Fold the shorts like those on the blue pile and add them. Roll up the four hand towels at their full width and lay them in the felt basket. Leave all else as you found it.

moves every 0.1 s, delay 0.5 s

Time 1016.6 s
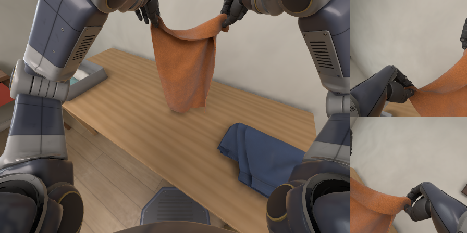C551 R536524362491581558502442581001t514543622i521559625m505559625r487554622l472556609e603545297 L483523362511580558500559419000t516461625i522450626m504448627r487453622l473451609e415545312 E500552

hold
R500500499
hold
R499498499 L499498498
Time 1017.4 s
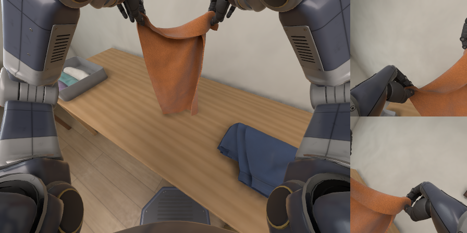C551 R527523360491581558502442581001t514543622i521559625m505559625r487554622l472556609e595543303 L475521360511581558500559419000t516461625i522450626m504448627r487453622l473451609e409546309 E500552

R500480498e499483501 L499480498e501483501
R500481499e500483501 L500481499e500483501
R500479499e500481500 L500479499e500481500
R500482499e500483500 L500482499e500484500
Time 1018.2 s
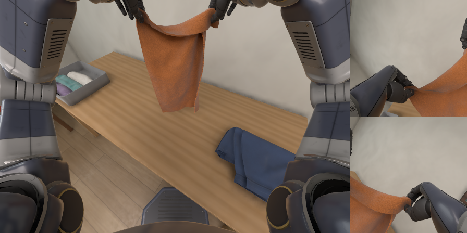C551 R527521360491581558501442581001t514543622i521559625m505559625r487554622l472556609e595542303 L475520360511581558500559419000t516461625i522450626m504448627r487453622l473451609e410545309 E500552

hold
hold
hold
R500499498
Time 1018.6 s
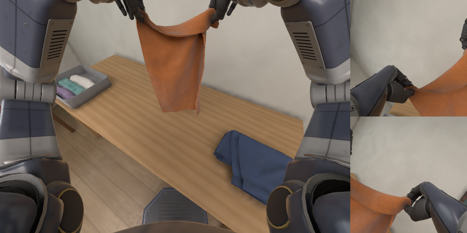C551 R527522360491581558501442581001t514543622i521559625m505559625r487554622l472556609e595542303 L475520360511581558500559419000t516461625i522450626m504448627r487453622l473451609e409545309 E500552

hold
hold
hold
hold
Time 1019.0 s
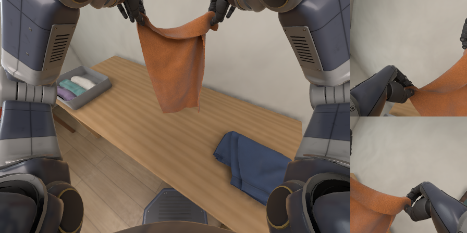C551 R527523360491581558501442581001t514543622i521559625m505559625r487554622l472556609e595543303 L475521360511581558500559419000t516461625i522450626m504448627r487453622l473451609e409546309 E500552

hold
hold
hold
hold
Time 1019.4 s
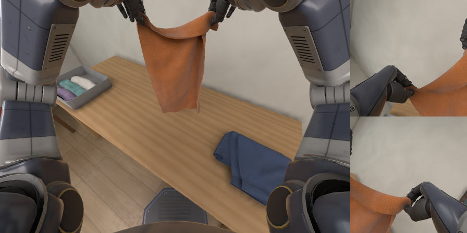C551 R527523360491581558501442581001t514543622i521559625m505559625r487554622l472556609e595543303 L475521360511581558500559419000t516461625i522450626m504448627r487453622l473451609e409546309 E500552

hold
hold
hold
hold
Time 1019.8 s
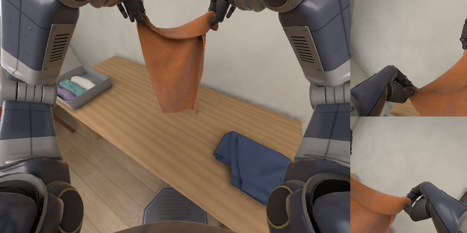C551 R527523360491581558501442581001t514543622i521559625m505559625r487554622l472556609e595543303 L475521360511581558500559419000t516461625i522450626m504448627r487453622l473451609e409546309 E500552

hold
hold
hold
hold
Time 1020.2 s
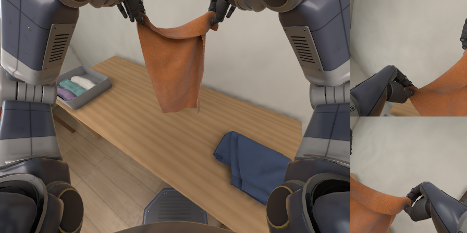C551 R527523360491581558501442581001t514543622i521559625m505559625r487554622l472556609e595543303 L475521360511581558500559419000t516461625i522450626m504448627r487453622l473451609e409546309 E500552

hold
hold
hold
hold
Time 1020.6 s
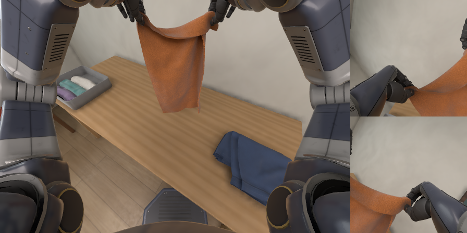C551 R527523360491581558501442581001t514543622i521559625m505559625r487554622l472556609e595543303 L475521360511581558500559419000t516461625i522450626m504448627r487453622l473451609e409546309 E500552

hold
Re498504503
Re492510508
Re487516512
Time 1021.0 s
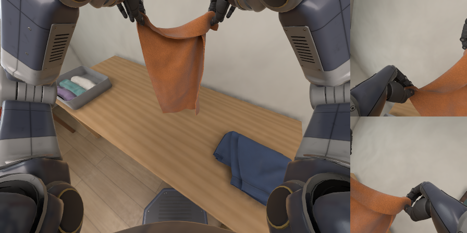C551 R527523360491581558501442581001t514543622i521559625m505559625r487554622l472556609e595543303 L475521360511581558500559419000t516461625i522450626m504448627r487453622l473451609e409546309 E500552

Re489515510
hold
hold
L500499498
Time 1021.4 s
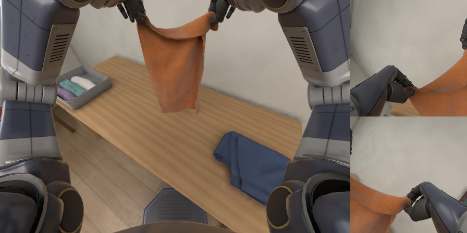C551 R527523360491581558502442581001t514543622i521559625m505559625r487554622l472556609e595544304 L475522360511581558500559419000t516461625i522450626m504448627r487453622l473451609e409546309 E500552

hold
hold
B500501499
B499506496
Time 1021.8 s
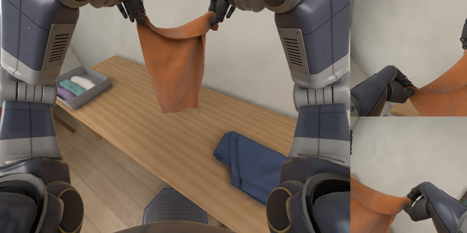C551 R527523360491581558501442581001t514543622i521559625m505559625r487554622l472556609e591548307 L475521360511581558500559419000t516461625i522450626m504448627r487453622l473451609e409546308 E500552

B499514491
B498522486
B498530481
B497537476
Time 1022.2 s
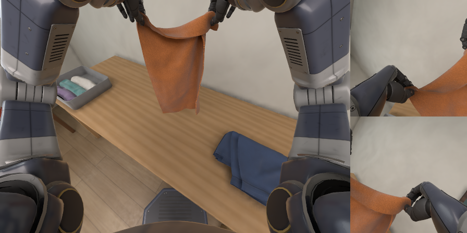C551 R527523360491581558501442581001t514543622i521559625m505559625r487554622l472556609e591548307 L475521360511581558500559419000t516461625i522450626m504448627r487453622l473451609e409546309 E500552

B497544471
B497549467
B497555464
B496559461
